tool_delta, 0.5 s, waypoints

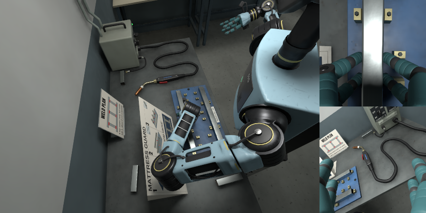R 331 578 897, -91 40 -4, 15 43 89, 112, tips 19 -66 131, 19 66 131, -19 66 131, -19 -66 131. L 71 834 448, -5 94 34, 99 0 15, 24, tips 19 20 131, 19 -20 131, -19 -20 131, -19 20 131. Base. Camera 1668, -8 84 54, 100 9 0

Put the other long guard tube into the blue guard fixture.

R500500500500500500500 L500500500500500500526t500513500i500487500m500485500r500516500 B500500500
